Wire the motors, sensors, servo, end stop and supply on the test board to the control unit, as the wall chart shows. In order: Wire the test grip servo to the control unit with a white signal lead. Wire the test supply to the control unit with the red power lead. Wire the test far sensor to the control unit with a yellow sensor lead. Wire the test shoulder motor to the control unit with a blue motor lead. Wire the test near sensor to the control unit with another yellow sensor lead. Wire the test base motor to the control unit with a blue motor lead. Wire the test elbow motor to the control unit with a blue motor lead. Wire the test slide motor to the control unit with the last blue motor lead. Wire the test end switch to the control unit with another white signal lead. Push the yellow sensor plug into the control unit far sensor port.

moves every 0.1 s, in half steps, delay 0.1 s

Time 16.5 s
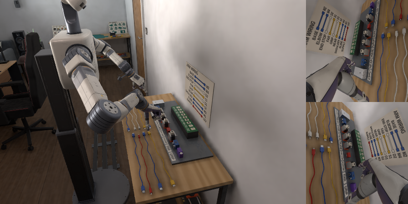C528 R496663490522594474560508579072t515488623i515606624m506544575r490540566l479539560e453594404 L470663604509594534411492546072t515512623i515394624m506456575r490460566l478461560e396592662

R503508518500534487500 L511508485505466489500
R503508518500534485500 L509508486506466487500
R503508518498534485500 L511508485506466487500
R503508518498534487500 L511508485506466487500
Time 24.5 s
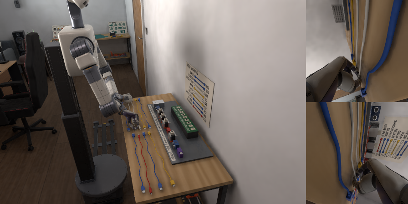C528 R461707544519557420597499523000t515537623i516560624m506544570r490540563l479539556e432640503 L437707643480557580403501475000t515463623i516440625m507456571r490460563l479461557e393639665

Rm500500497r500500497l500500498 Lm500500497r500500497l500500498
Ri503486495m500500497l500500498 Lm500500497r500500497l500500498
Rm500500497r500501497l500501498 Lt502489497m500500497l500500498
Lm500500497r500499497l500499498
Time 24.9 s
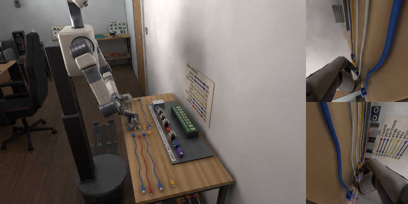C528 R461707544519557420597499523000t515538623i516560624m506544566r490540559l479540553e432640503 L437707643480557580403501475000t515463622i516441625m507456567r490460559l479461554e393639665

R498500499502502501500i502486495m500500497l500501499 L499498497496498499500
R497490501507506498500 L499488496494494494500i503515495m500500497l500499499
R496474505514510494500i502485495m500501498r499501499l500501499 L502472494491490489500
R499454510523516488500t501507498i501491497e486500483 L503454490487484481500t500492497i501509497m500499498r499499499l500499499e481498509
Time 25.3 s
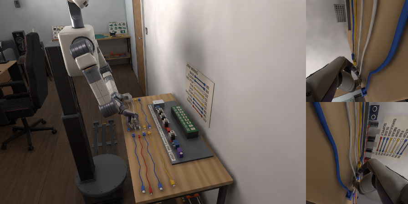C528 R460706544518559422598498521000t515537623i516560624m507544563r490541557l478541552e432641502 L437705642479560578404503472000t516464623i517442625m507456564r490459557l478459552e392639665

R500444513528520486500t501503500i501496499r500501499e470504480 L505446489482480476500t500496499i500505499e467502506
R505446512528524484500m500500501r500502499e457510484 L509446490482478471500m500499500r500498499e460504500
R513450512529524482500t501506498i501494498e450512491 L516450497482478471500t501494498i501507498e463506497
R522458511529524482500t501508497i501493498e449512497 L524456503482478471500t501491498i501509497e466506494
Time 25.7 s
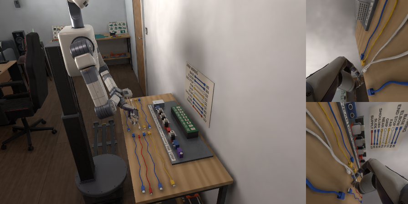C528 R461696547514572432599486505002t515536624i516560625m507545563r490543556l478542551e427641499 L438696640481572567410514459002t515465624i516441625m507455562r490458556l478459551e387639666

R526462510529522482500t501510497i501491497e448512500 L529464507481478473500t501493498i501507498e468506490
R529466509528522484500t501508498i501493498m500500499e446512506 L531466508481478473500t501495498i501505498e469508486
R529466509528522484500t501509497i501491497e444512512 L529466507482478471500e470510482
R527466508529522482500t501507498i501492498e443512520 L529466507482478471500m500500501e471510478
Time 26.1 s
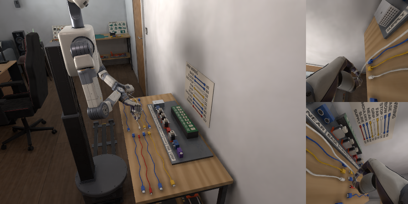C528 R466689549513583445596476486001t515537623i516560625m507545563r490543556l478542551e417644499 L444688641486583554421524443002t515465623i516441625m507455563r490457556l478459551e380640665

R527466508529522482500t501509497i501491497e444512525 L531466508482478471500t500494499e473510473
R527468508529522482500t501507498i501492498e449510528 L531466508482478471500e474512469
R529470507529524482500t501503499i501496499e467506525 L531468509484478472500e475512465
R529470507529524482500m500500501 L531468508482478471500e476512461
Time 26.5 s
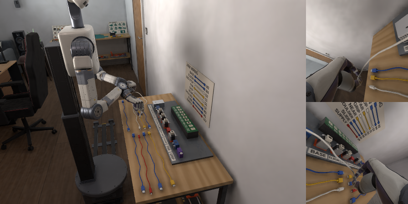C528 R471682552516591461589470465001t516537623i516560625m507545562r490543556l478542551e406646503 L450682642496591541437529428002t515465624i516441625m507455563r490457556l478459551e375643660

R527472508530522484500t500504499 L529472507481478473500e478512456
R524478510530522484500t500506498i501494498r500500501 L528478504482478471500e477512451
R524484510528522484500 L526484504482478471500e485510455
R522488511529524482500e505502512 L526490504482478471500e492506466
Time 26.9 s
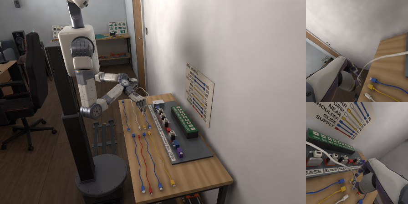C528 R477677554521595477578470446001t515536623i516560625m507545563r490543556l478542551e404647507 L457677642508595529454530416002t515464624i516441625m507455563r490457556l478459551e370645651

R521492513529524482500e505500512 L527492502482478471500
R521494513528522484500e500502515 L525496501482478471500
R522496511530522484500e492502519 L525496501482478471500e506504487
R522496511531522482500e490502518 L525496501481478473500e508502494
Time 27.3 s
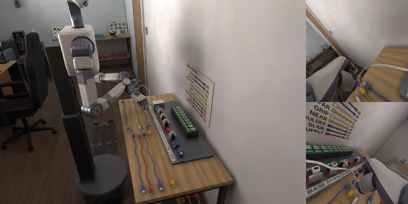C528 R481676557530595492565474429001t515536623i516560625m507545563r490543557l478542551e404647510 L462676643523595519474525407002t515464624i516441625m507455563r490457556l478459551e369646645

R519494512531524482500e492502520 L527494500481478473500e509502490
R521496513528524484500 L525494499482478471500
R521496513528522484500 L525496499482478471500
R522496511530522484500 L525496499482478471500e505502485
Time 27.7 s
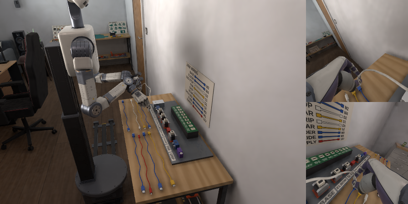C528 R486675560540591506550483415001t515536623i516560625m507545563r490543557l478542551e402648514 L468674642539591512492516402002t515464624i516441625m507455563r490457556l478459551e371647643

R520496510528522484500 L525496501481480473500t502494498i500506499r499500501e512500502
R517496512526520485500 L523496501482480476500e518498516
R514498510521516488500 L518498502485484481500e517498520
R510498507516512490500e505500504 L513498500490488486500e514498517
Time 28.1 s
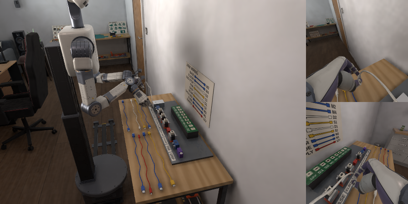C528 R490674563551585516536496407001t515536623i516560625m507545563r490543557l478542551e401648518 L473673642553584508508504400002t516464624i516441625m507455563r490457557l478459551e373647642

R506498502510508495500e509502497 L506498500494494492500e509500513
hold
R500500500
L500500500
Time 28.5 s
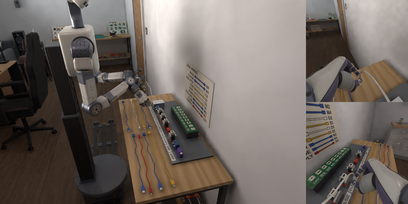C528 R491673563554582518531500405001t515536623i516560625m507545563r490543557l478542551e402648519 L475673642557582507512500401002t516464624i516441625m507455563r489457557l478459551e375647645

hold
Lt500493498i501507498 B500499500
B500495500
B500486500
B500475500
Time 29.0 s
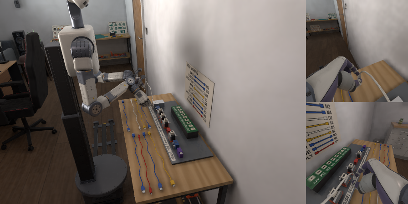C528 R492673563554582518532500405001t515536623i516560625m507545563r490543557l478542551e402648518 L475673642557582507512500401002t515464624i516441625m507455563r489457557l478459551e375647644

B500465500
B500456500
B500449501
B500443501
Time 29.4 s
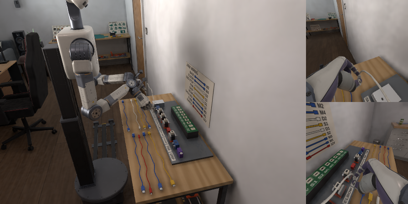C528 R495673549554582518531500405001t515536623i516560625m507545563r490543557l478542551e405648504 L478673628557582507512500401001t515464624i516441625m507455563r489457557l478459551e378647630

B500439500
B500435500
B500433501
B500433501
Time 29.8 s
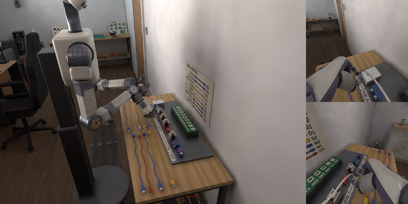C528 R501673523554582518532500405001t515536623i516560625m507545563r490543557l478542551e411648478 L484673602557582507512500401001t515464624i516441625m507455563r489457557l478459551e384647604

B500435500
B500438500
Rt502506499i500495499 B499443500
B499448501
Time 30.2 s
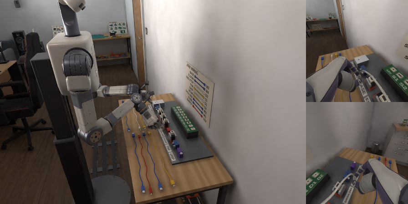C528 R507673494554582519532500405001t515536623i516560625m507545563r490543557l478542551e417648450 L490673573557582507512500401001t515464624i516441625m507455563r489457557l478459551e390647576

B500455501
B500464500
Rt501506498i501493498 B500473500
B500484500
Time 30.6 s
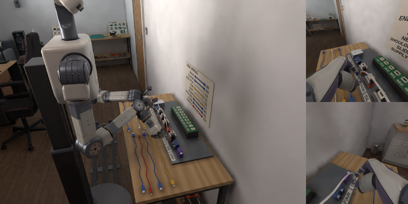C528 R512673475554582519532501405001t516537624i516560625m507545563r490543557l478542551e422648430 L495673553557582507513500401001t515464624i516441625m507455563r489457557l478459551e395647556

hold
hold
hold
hold
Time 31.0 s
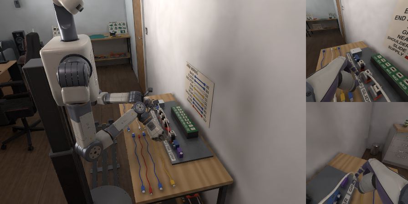C528 R512673471554582519532500405001t516537624i516560625m507545563r490543557l478542551e423648426 L495673550557582507513500401001t515464624i516441625m507455563r489457557l478459551e396647552

hold
hold
hold
hold
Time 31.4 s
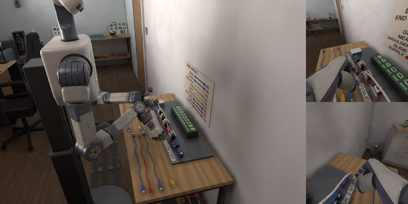C528 R512673471554582519532500405001t516537624i516560625m507545563r490543557l478542551e423648426 L496673550557582507513500401001t515464624i516441625m507455563r489457557l478459551e396647553

Rt500506498
hold
hold
R509504505 L506502502500496500500
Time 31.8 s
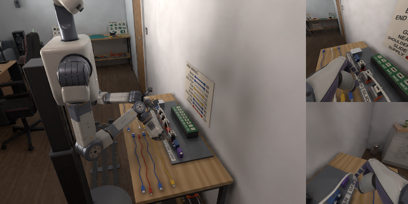C528 R512673471554582518532500405001t516537624i516560625m507545563r490543557l478542551e423648426 L495673550557582507513500401001t515464624i516441625m507455563r489457557l478459551e396647553

R521510515 L515506505500494500500
R540520527e541500523 L531512509500488500500
R554530536e566496518 L541516511500482500500
R555538532e564494518 L543518511500480500500
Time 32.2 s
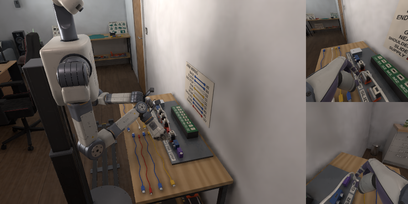C528 R516675474554582518532500405001t516537624i516560625m507545563r490543557l478542551e426648429 L498674551557582510517500401001t515464624i516441625m507455563r489457557l478459551e399647551

R545540522t500508498i501491498e545494518 L539516510500482500500
R526532512t500510497i502489497r500500499e522496515 L525510508500488500500
R513522506t501512496i502488496e512498508 L515504507500492500500
Rt501510497i502490497 L505502504
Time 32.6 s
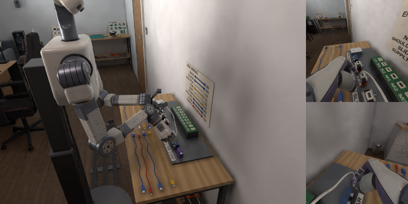C528 R525683479554582518532500405000t515537624i516559626m507545563r490543557l478542551e436647432 L506677553555582516528500404001t515464624i516441625m507455563r489457557l478459551e408647546

R502504501t501506498i501494498
hold
hold
hold
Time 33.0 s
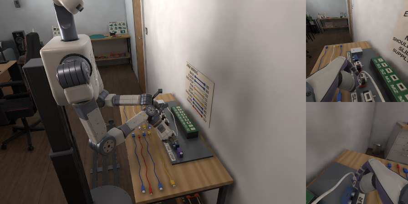C528 R526684479554582518532500405001t515536624i516560625m507545563r490543556l478542551e436647433 L507678554555582517530500405001t515464624i516441625m507455563r489457557l478459551e409647545

hold
R506504502502500501500
R513508506504500501500
R515512507504500499500
R509512505
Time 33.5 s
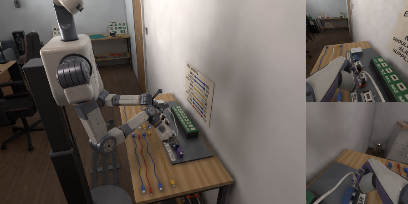C528 R527685480554582519532501405001t515536624i516560625m507545563r490543556l478542551e437647433 L506678554555582517530500405001t515464624i516441625m507455563r489457557l478459551e409647545

R504512501502500501500
R500508500
R500506500
R500506500
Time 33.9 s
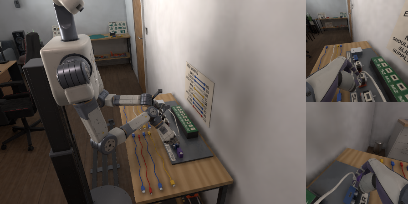C528 R528687480554582521532503405001t515536624i516560625m507545563r490543556l478542551e438647434 L506678554555582517530500405001t515464624i516441625m507455563r489457557l478459551e409647545

R500506500
R500506500
hold
hold
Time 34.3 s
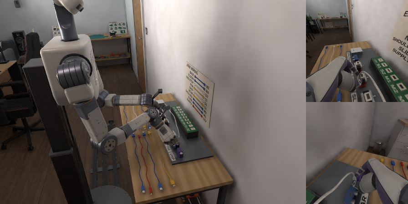C528 R528688480554582521532503405001t515536624i516560625m507545563r490543556l478542551e438647434 L506678554555582517530500405001t515464624i516441625m507455563r489457557l478459551e409647545

hold
R500508500t501511497i501490497r500500501
R498516499t502513496i502488496
R498520499t502514495i502487495r499500500
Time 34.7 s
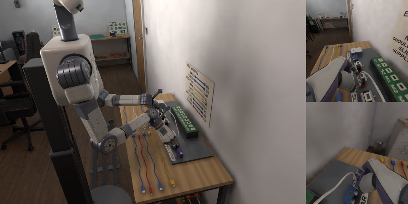C528 R528689480554582521532503405000t515537624i516560625m507545563r490543557l478542551e438647434 L506678554555582517530500405001t515464624i516441625m507455563r489457557l478459551e409647545

R498516499i502486495r500500499
R500514500
R499510502
R498510499
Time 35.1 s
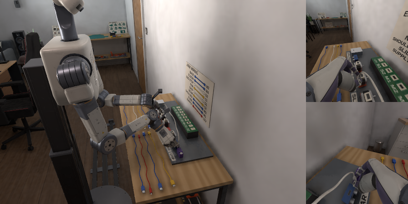C528 R528693480554582521532503405000t515537624i516559625m507545563r490543556l478542551e437647434 L506678554555582517530500405001t515464624i516441625m507455563r489457557l478459551e409647545

R498508499
hold
hold
R500492500t502512496i502488496 L501500496
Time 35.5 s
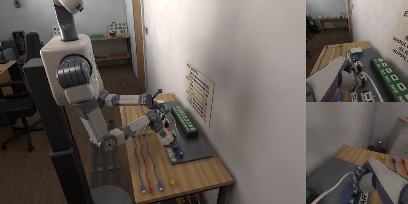C528 R528694480554582521532503405000t515537624i516559625m507545563r490543556l478542551e437647434 L506678554555582517530500405001t515464624i516441625m507455563r489457557l478459551e409647545

R500482500t502511497i502489497 L502500492
R498466499t501510497i501490497 L503500484
R497458495t501509497i501491497e503500490 L505500478
R498460485498500499500t501508497e513500473 L504502472t500494499i501508498
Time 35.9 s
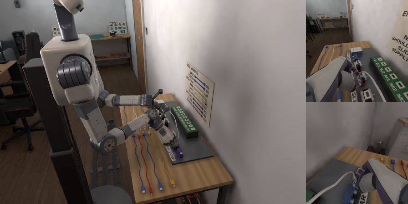C528 R527689480554582521532503405000t515537624i516560626m507545563r490543556l478542551e437647434 L507678552555582517530500405001t515464624i516441625m507455563r489457557l478459551e410647544

R501470471e519498458 L505502470
R502484461496500499500i501492498e512498455 L506502475
R502496459e503500463 L504500480
R499502468497500501500t501508498 L502500486
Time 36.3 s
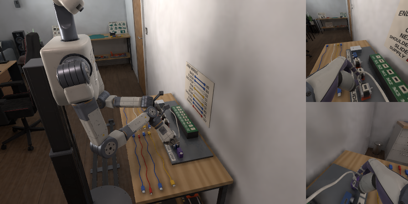C528 R528684474555582519532501405000t515537624i516560626m507545563r490543556l478542551e439646427 L508678547555582517530500405002t515465624i516442626m507455563r489457557l478459551e411647541

R500500481 L500500492
R500500492498500499500
hold
hold
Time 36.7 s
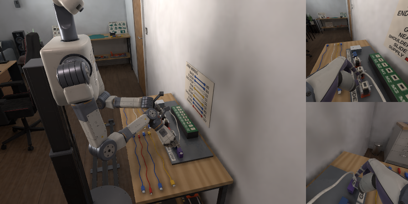C528 R528684471554582518532500405000t515537624i516560626m507545563r490543556l478542551e439647424 L508678545555582517530500405002t515465624i516442626m507455563r489457557l478459551e412647540

hold
R506502502502500501500
R511506505504500501500
R513510506506500502500
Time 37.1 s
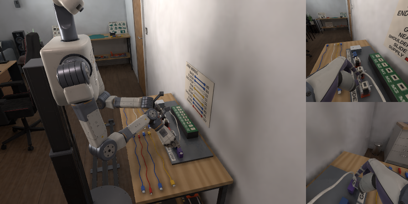C528 R528685471554582519532501405000t515537624i516560626m507545563r490543556l478542551e439647424 L508678545555582517530500405002t515465624i516442626m507455563r489457557l478459551e412647540

R510512503
R504512501
R502510501
R500506500 Lt501492498i501506498
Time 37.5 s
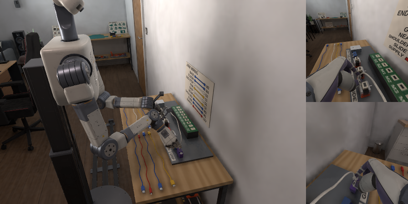C528 R530687472554582521532503405000t515537624i516560626m507545563r490543556l478542551e440646425 L508678545555582517530500405002t514465624i516442626m507455563r489457557l478459551e412647540

R500506500
R500506500
R500506500
Rt500508497
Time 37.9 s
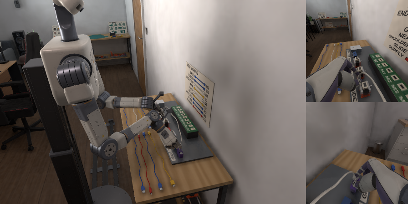C528 R530688472554582521532503405000t516537624i516560626m507545563r490543556l478542551e440646425 L508678545555582517530500405001t515464624i516441626m507455564r489457557l478459551e412647540

Rt500510497i502490497
Rt500511496i502488496
Rt500513496i502486495
R498504499t500514495i502485494
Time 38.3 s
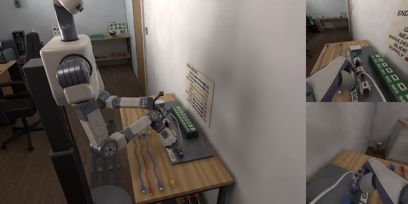C528 R530688472554582521532503405000t516537624i516560626m507545563r490543556l478542551e440646425 L508678545555582517530500405001t515464624i516441626m507455564r489457557l478459551e412647540

R498500499t501516494i503483494
R498494499i503484494
R498492499
R496494499t501511496i502489496m500500499
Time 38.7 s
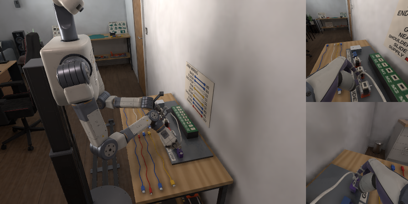C528 R530687472554582521532503405000t515538624i516559625m507545563r490543556l478542551e440647425 L508678545555582517530500405001t515464624i516441626m507455564r489457557l478459551e412647540

R496500499t500506498i500493498
R498504499
R500508500i501493498m500500501
R500508500t501507498
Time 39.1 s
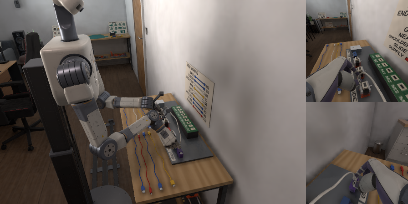C528 R529688471554582520532503405000t515537624i516560626m507545562r490543556l478542551e439647425 L508678545555582517530500405001t515464624i516441626m507455564r489457557l478459551e412647540

R500506500
Rt501508497i501491497
Rt500510497i501490497
Rt501511496i502488496
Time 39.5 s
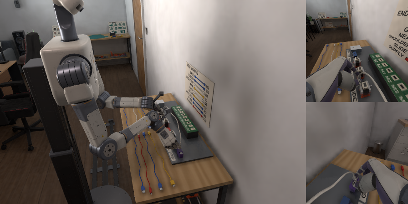C528 R529688471554582521532503405000t516537624i516559625m507545563r490543556l478542551e439647425 L508678545555582517530500405001t515464624i516441626m507455564r489457557l478459551e412647540

Rt501513495i502487495
R500502500t501515494i502484494
R500496500t501516494m500500499
R500492500
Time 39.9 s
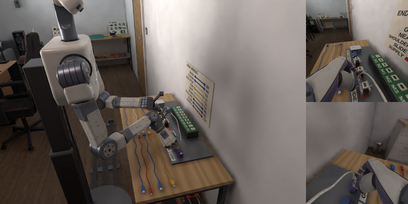C528 R529688471554582521532503405000t515537623i516559625m507545563r490543556l478542551e439647425 L508678545555582517530500405001t515464624i516441626m507455564r489457557l478459551e412647540

R506492502t501513495i502486495
R510496503t501508498i501491498 Lt502493498
R508502502t501507498i501493498
R504506501m500500501
